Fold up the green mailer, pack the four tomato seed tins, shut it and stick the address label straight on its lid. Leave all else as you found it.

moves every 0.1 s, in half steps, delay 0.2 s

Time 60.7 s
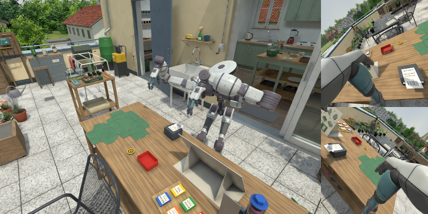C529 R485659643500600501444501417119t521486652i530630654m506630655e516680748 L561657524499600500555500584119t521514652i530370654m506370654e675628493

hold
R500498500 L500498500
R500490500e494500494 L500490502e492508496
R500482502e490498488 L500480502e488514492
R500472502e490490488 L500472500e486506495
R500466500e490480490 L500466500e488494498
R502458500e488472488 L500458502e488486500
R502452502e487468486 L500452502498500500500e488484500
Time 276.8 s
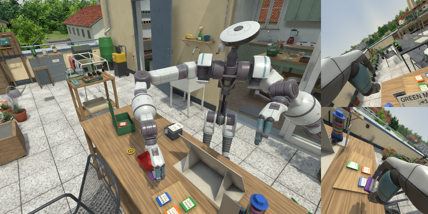C529 R494693409500600499526500403050t521521653i529591654m505593654e467605538 L602615383475592469557540572023t521472653i523412654m509446593e720646440

R446494600
R446498600
R448496598
R448502600
R450506602502502500500
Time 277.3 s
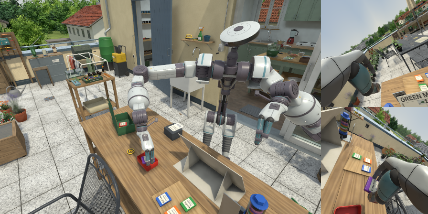C529 R480690434500600499525499403050t521521653i529591654m505593654e461603566 L602615383475591469557540572023t521472653i523412654m509446593e720646440

R450504600
R450504600
R450504600
R450504602
R450504600
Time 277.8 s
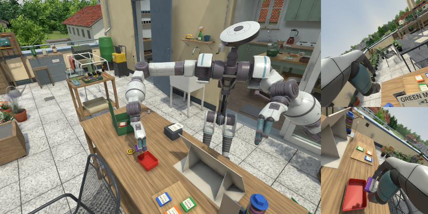C529 R467691461500600499524499403050t521521653i529591654m505593654e462602591 L602615383475592469557540572023t521472653i523412654m509446593e720646440

R450504600502502500500
R450506600t500515498i500491499
R450504600e525492573
R450504600e529496575
R450504600500502498500
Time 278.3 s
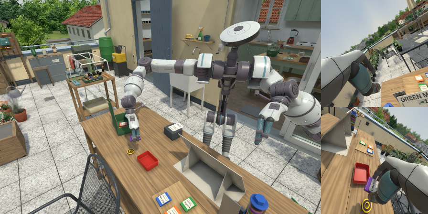C529 R452692490500600500523500403050t521522653i530592655m505593654e468598617 L602615383475592469557540572023t521472653i523412654m509446593e720646440

R450506600
R450504600
R450504600
R450504600500502500500
R450506600e532506553
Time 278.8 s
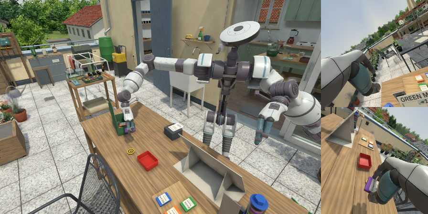C529 R440693513501600499522499402050t521522653i530591655m505593654e475597631 L602615383475592469557540572023t521472653i523412654m509446593e720646440

R450506600
R450504600
R450506600502502500500
R450504600
R450504600
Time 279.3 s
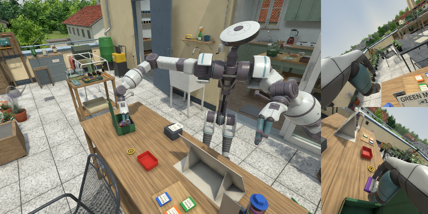C529 R425694542501600499521499402050t521522653i530591655m505593654e484598646 L602615383475592469557540572023t521472653i523412654m509446593e720646440

R450508600
R452516596
R457540586502502500500
R465566567
R477592539
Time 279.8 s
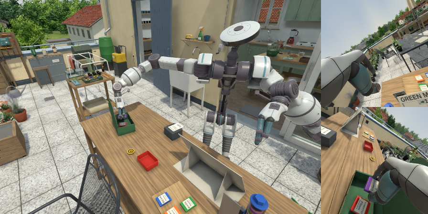C529 R413698567501600499520499402050t521522653i530591655m505593654e488601651 L602615383475592469557540572023t521472653i523412654m509446593e720645440

R491600514
R498580500
R500550500
R502526500
R502518502
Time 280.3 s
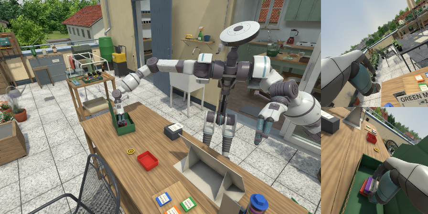C529 R409719573501600500520500402050t521522653i530591655m505593654e483608645 L602615382475592469557540572023t521472653i523412654m509446593e720645440

R502512500
R500508500
R500508500
hold
hold
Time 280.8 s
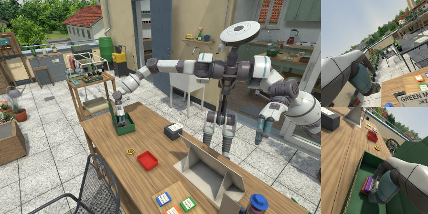C529 R410721573500600500520500402050t520521653i530591655m505593654e483609644 L603615383475592469557540572023t521472653i523412654m509446593e720645440

R498502500 L498494502
hold
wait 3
R500500500 L498498500
hold
hold
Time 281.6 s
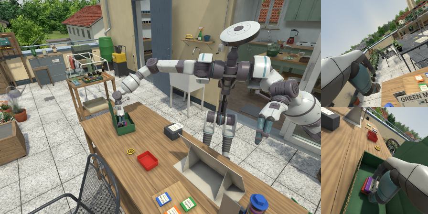C529 R410721573501600500520500402050t521522653i530591655m505593654e483609644 L603614383475592469557540572023t521472653i523412654m509446593e720645440

hold
R500500500 L502496500498500500500
hold
L500498500
hold
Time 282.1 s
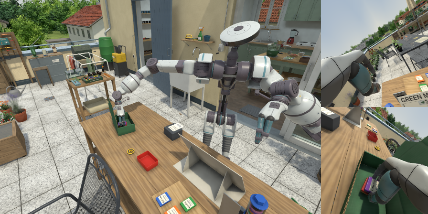C529 R409720573501600500520500402050t521522653i530591655m505593654e483609644 L603613383475591468557541572023t521472653i523412654m509446593e720645439

Rt502513498i500492498m500497499
R500504500t501505500i500497500m500499500
R502508500t500499500i500501500m500501500
hold
Ri500501500m500501500
Rt500499500i500501500m500501500
Rt500498500i500502500m500502500
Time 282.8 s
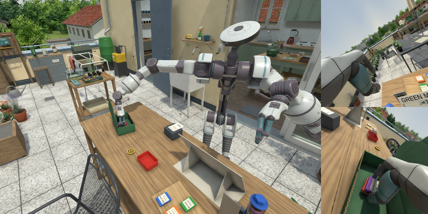C529 R410721573501600500520500402054t521520653i530593655m505594654e483609644 L603614383475591468557541572023t521472653i523412654m509446593e720645439

Rt500494500i500507500m500506500
hold
Rt501498500
hold
hold
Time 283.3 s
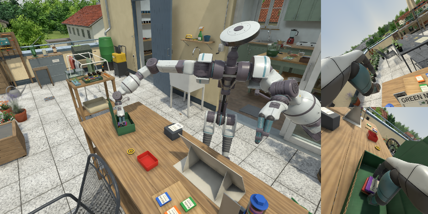C529 R410721573501600500520500402065t521514653i530600655m505600654e483609644 L602613383475591468557541571023t521472653i523412654m509446593e720645439

hold
R500498500
R500492500
R500458500
R500418500
R506396492
R513396475
R526418447500498500500
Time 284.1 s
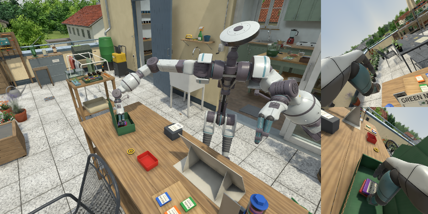C529 R409713573500600500520500402065t521515653i530600655m505601654e485606647 L602613383475591468557541571023t521472653i523412654m509446593e720645439

R537446421500496500500
R544472404500494500500
R546488398500494498500
R546496398500494498500
R548496398498494500500
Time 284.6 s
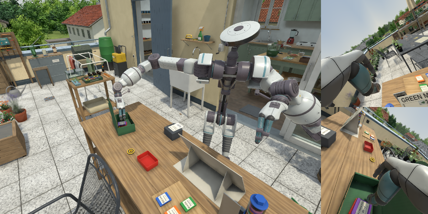C529 R417695557500600500522500402065t521515653i530600655m505601654e486599649 L603613383475591468557541572023t521472653i523412654m509446593e720645439

R548496400498496500500
R548494400498496500500
R548494398500496500500
R548496398500494500500
R548496398498494500500
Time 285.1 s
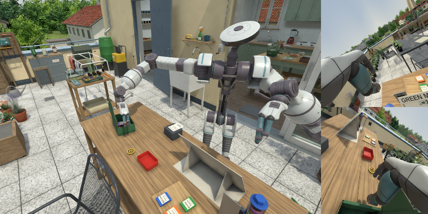C529 R430694531500600500526500403065t521515653i530600655m505601654e479597640 L602613383475591468557541572023t521472653i523412654m509446593e720645439

R548496398498494500500
R548496400
R548494398500496500500
R548494398500494500500
R548496398
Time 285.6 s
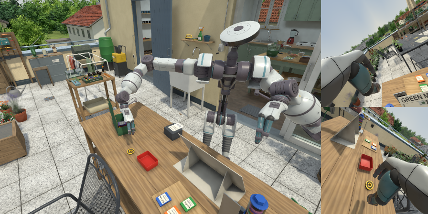C529 R444693502500600500531500405065t521515653i530600655m505601654e470598621 L602613383475591468557541572023t521472653i523412654m509446593e720645439

R548496400498496500500
R548496400498494500500
R548494398498494500500
R548496398500496500500
R548496398500496500500e485504411
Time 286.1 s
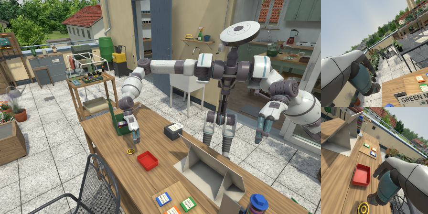C529 R455692478500600500535500406065t521515653i530600655m505601654e465600606 L602613383475591468557541572023t521472653i523412654m509446593e720645439

R548496398498494500500
R548494398498494500500
R548498400500496500500
R548496400500496502500
R548494398498496502500e504500404
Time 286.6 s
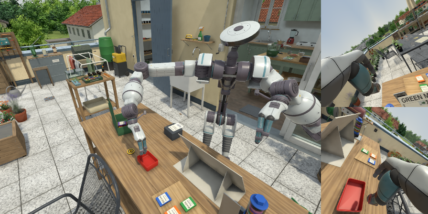C529 R468691451501600500539500408065t521515653i530600655m505601654e461602581 L602613383475591468557541572023t521472653i523412654m509446593e720645439

R548498400498494500500e508500402
R548500398
R548506400500496500500
R548506398498494502500
R548508398e528510399
